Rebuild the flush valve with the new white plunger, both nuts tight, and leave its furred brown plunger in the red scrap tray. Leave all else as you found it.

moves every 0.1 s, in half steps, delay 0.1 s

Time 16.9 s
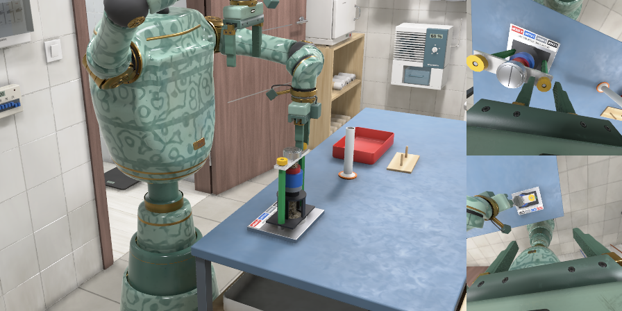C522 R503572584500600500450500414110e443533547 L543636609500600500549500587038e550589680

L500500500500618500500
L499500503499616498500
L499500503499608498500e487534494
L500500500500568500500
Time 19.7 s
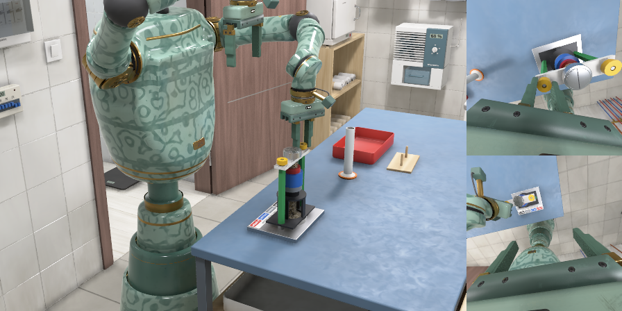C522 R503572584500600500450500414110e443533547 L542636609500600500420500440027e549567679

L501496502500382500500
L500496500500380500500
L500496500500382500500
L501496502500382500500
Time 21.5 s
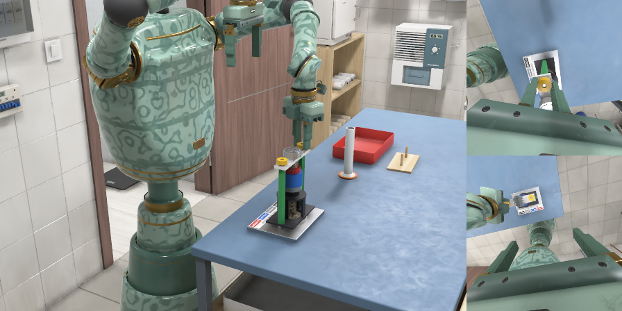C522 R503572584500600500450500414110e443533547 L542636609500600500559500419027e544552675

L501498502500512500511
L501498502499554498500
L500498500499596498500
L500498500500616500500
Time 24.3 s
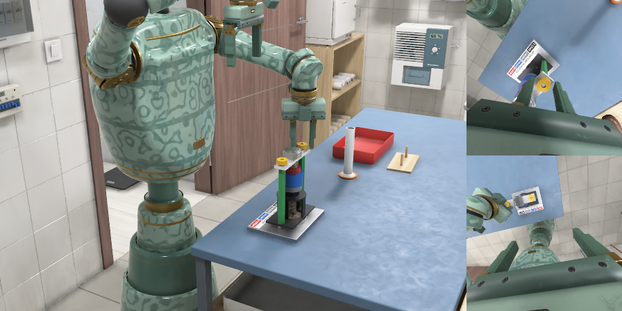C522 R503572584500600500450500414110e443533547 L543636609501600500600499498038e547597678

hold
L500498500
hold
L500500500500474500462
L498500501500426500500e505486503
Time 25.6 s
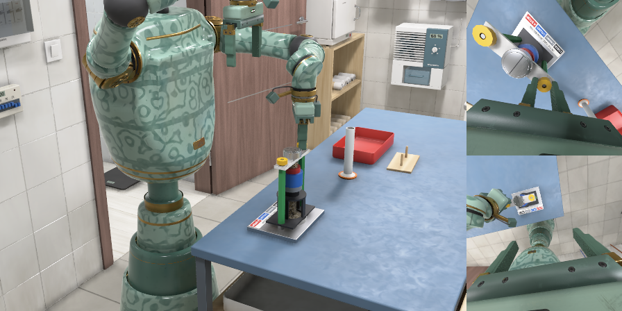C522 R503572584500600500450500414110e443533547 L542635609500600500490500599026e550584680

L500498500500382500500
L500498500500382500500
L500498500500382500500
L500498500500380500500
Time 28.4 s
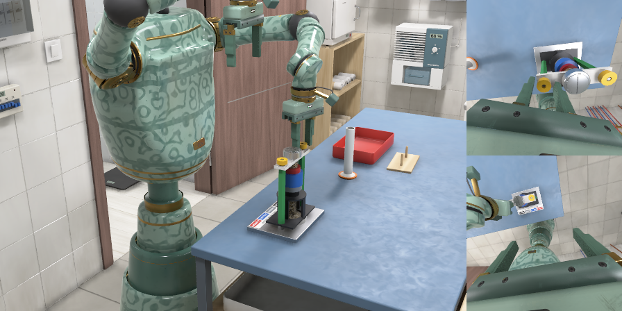C522 R503572584500600500450500414110e443533547 L542635609500600500417500444038e549566679

L501500502500618500500
L500500500500618500500
L500498500499618498500
L498498501499618498500
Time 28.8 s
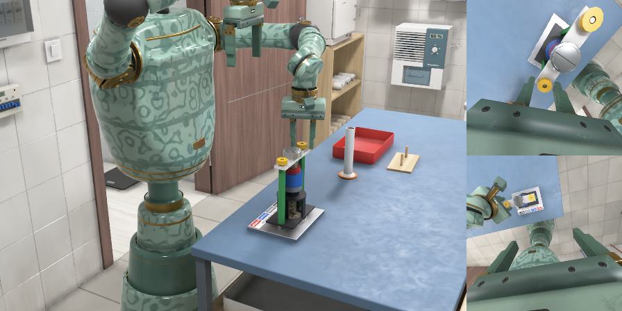C522 R503572584500600500450500414110e443533547 L543635609500600500404500529038e550574680

L498500501500618500500
L498500501500618500500
L500500500499618498500
L498500501499618498500
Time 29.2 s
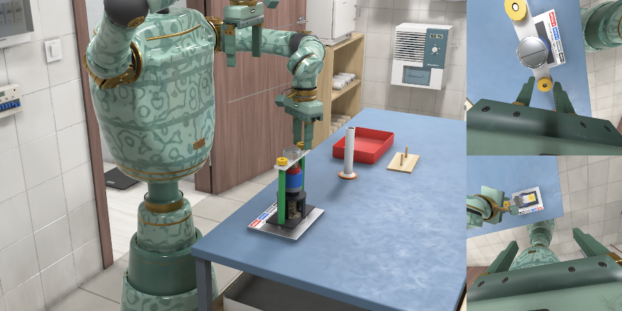C522 R503572584500600500450500414110e443533547 L543635609500600500462500593038e550582680

L498500501500618500500
L500500500500618500500
L501500502499618498500
L499500503499618498500
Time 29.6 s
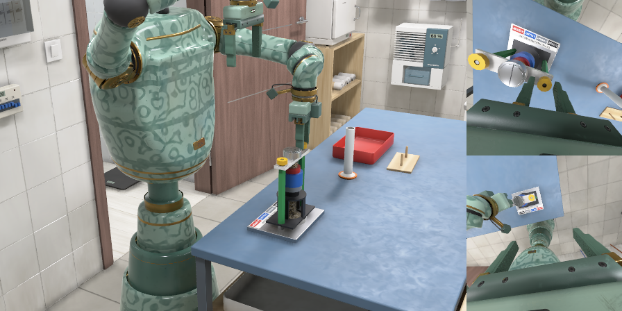C522 R503572584500600500450500414110e443533547 L543635609500600500548500587038e549589680

L498500501500618500500
L500500500500618500500
L500500500500610500500
L498500501500568500500
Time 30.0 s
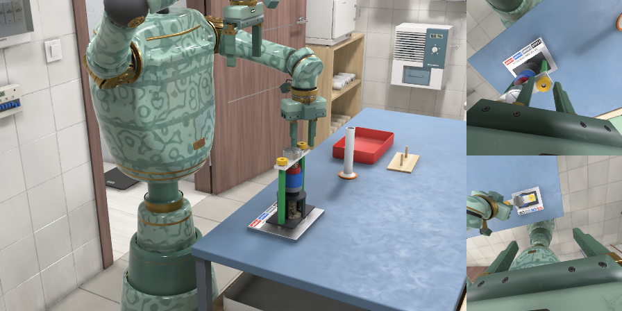C522 R503572584500600500450500414110e443533547 L543635609500600500598500518038e548595679

L498500501500524500500
L500498500499504498500
hold
hold
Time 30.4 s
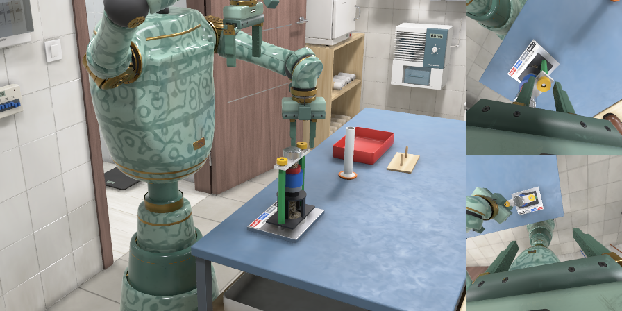C522 R503572584500600500450500414110e443533547 L543635609501600500600499497038e547597678

L499498503500450500462e503492501
L499498503500400500500
L498498501500382500500
L500498500500380500500
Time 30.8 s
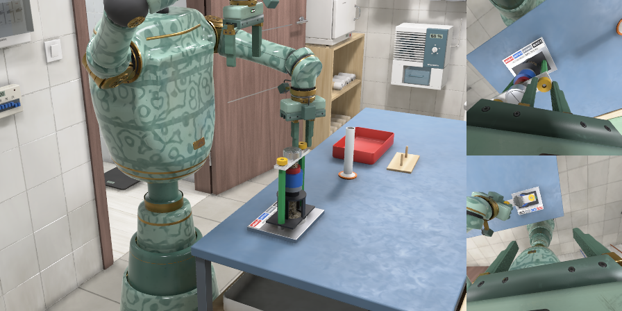C522 R503572584500600500450500414110e443533547 L542635609501600500590499543027e548595679

L500498500500380500500
L501498502500382500500
L501498502500382500500
L501498502500382500500e505472503
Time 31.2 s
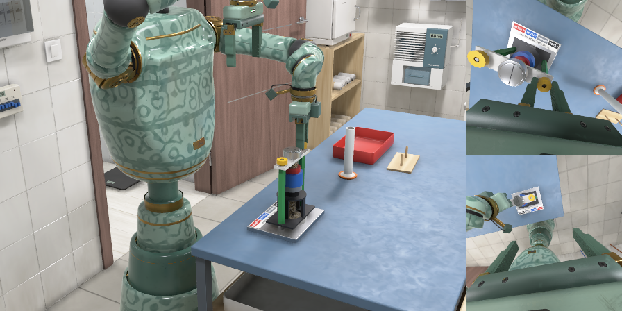C522 R503572584500600500450500414110e443533547 L542635609501600500523500597027e550587680

L501498502500382500500
L500498500500382500500
L500498500500382500500
L501498502500382500500
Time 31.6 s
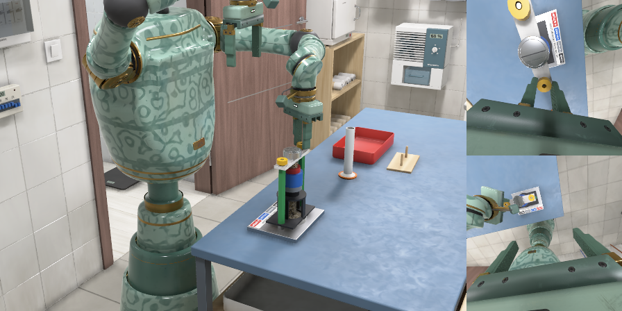C522 R503572584500600500450500414110e443533547 L542635609500600500439500579027e551580680

L501498502500382500500
L501498502500380500500
L500498500500380500500
L500498500500382500500
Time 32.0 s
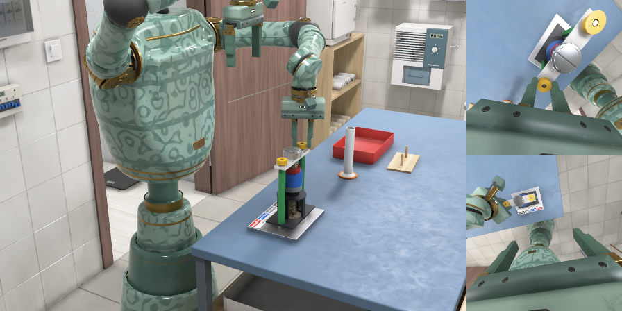C522 R503572584500600500450500414110e443533547 L542635609500600500400500502027e550573680

L500498500499382498500
L500498500499382498500
L500498500500382500500
L500498500500382500500
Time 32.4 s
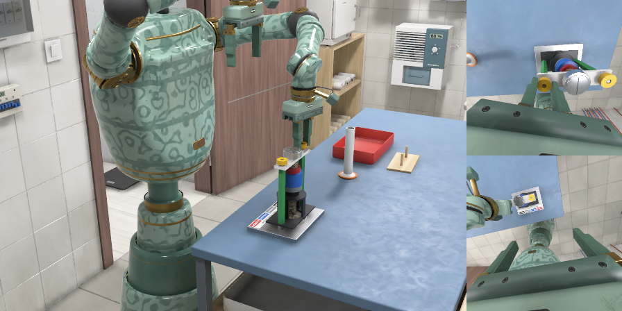C522 R503572584500600500450500414110e443533547 L542635609500600500435500424027e549565679

L500498500499382498500
L500498500500382500500
L500498500500382500500
L500498500499390498500
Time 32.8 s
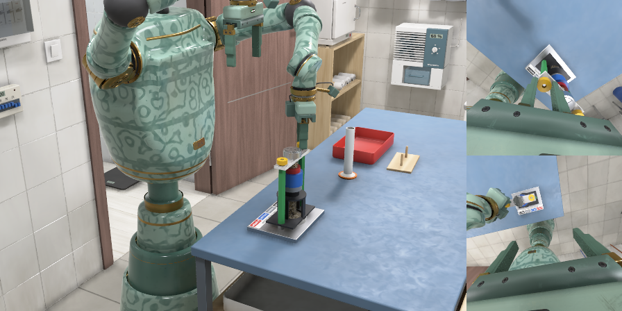C522 R503572584500600500450500414110e443533547 L542635609500600500518500402027e546557677

L500498500500430500500
L500498500500476500500
hold
hold
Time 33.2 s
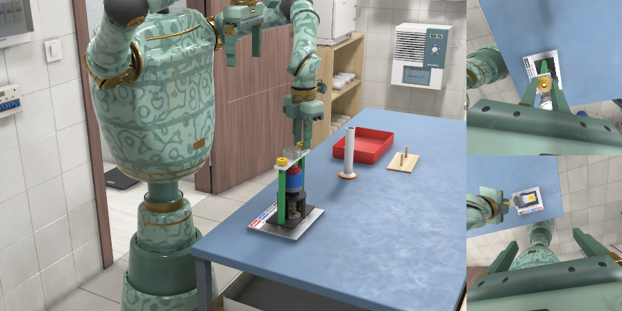C522 R503572584500600500450500414110e443533547 L542635609500600500557500418027e544552675

hold
L500498500500546500511
L500498500500594500500
L499500503500610500500
L499500503500612500500
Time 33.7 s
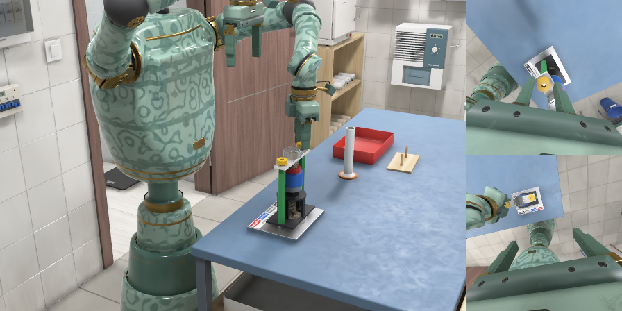C522 R503572584500600500450500414110e443533547 L542635609500600500516500401038e546555676

L498498501500612500500
L500500500499610498500
L500500500499610498500
L498500501500612500500
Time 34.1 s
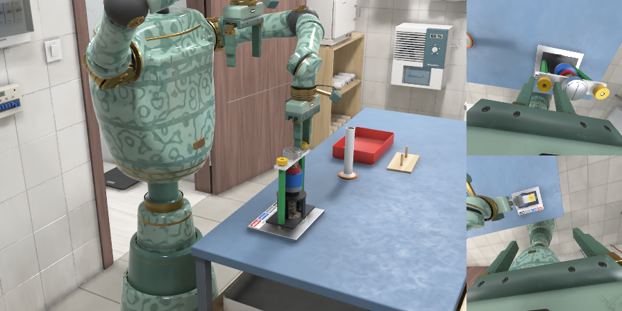C522 R503572584500600500450500414110e443533547 L542635609500600499437500422038e549563679

L500500500500612500500
L500500500500612500500
L498500501502612499500
L498500501502612499500
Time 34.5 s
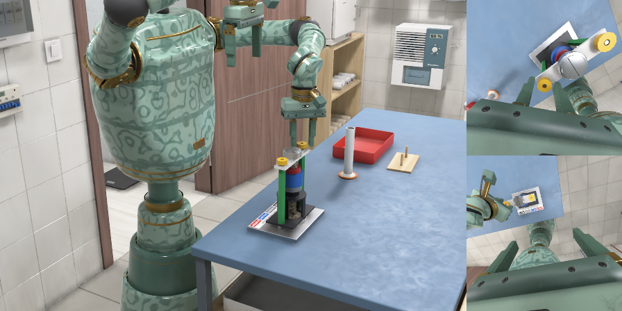C522 R503572584500600500450500414110e443533547 L542635609500600499400500495038e550571680

L498500501500610500500
L500500500499610498500
L500500500499612498500
L498500501500612500500
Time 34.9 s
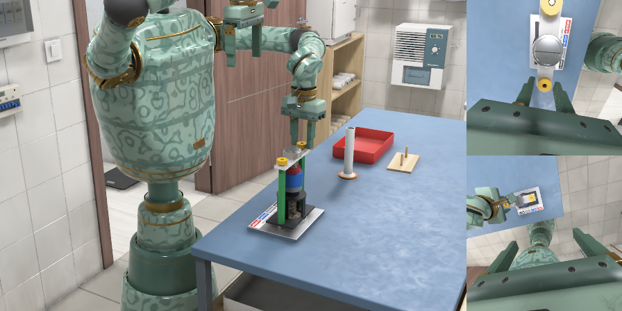C522 R503572584500600500450500414110e443533547 L543635609500600500429500571038e551578680

L498500501500612500500
L500498500500612500500
L500498500500612500500
L500500500500610500500
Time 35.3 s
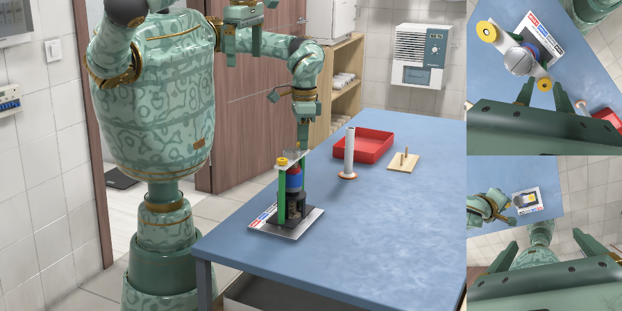C522 R503572584500600500450500414110e443533547 L543635609500600500506500600038e550585680

L498500501500610500500
L499500503499612498500
L501500502499612498500
L500500500500612500500
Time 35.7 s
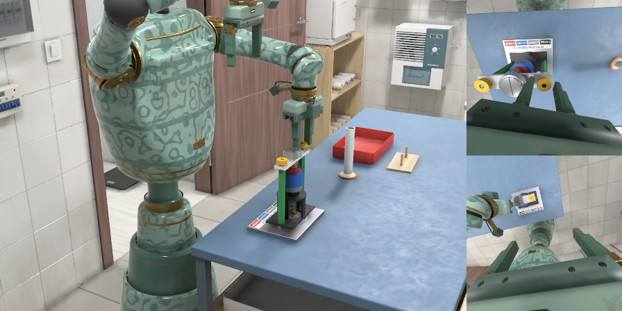C522 R503572584500600500450500414110e443533547 L543635609501600500578499562038e549591679

L498500501500612500500
L498500501500612500500e487532492
L500500500500612500500
L500500500500602500500
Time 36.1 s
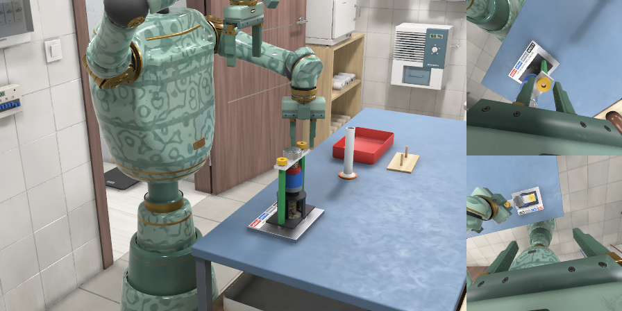C522 R503572584500600500450500414110e443533547 L543635609501600500599499483038e547598678

L498500501500564500500
hold
L500498500500504500500
hold
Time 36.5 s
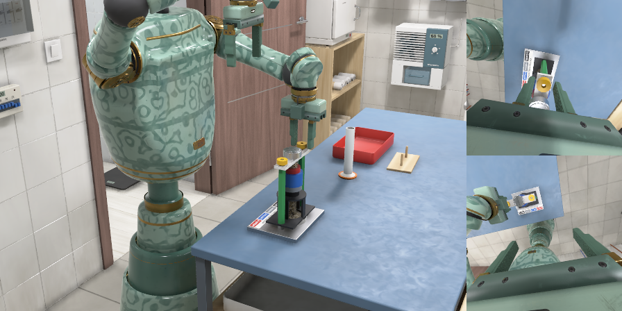C522 R503572584500600500450500414110e443533547 L543635609501600500585499447038e545602677

hold
L498500501500452500462e505492503
L498500501500406500500
L503498501499388498500
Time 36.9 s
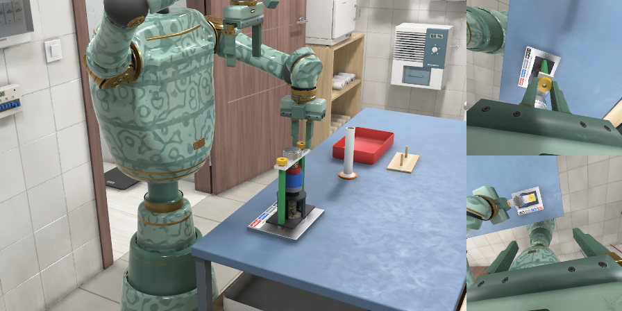C522 R503572584500600500450500414110e443533547 L542635609500600500595499468025e545601677

L503498501500388500500
L501498502500388500500e510470505
L501498502502388499500
L501498502502388499500
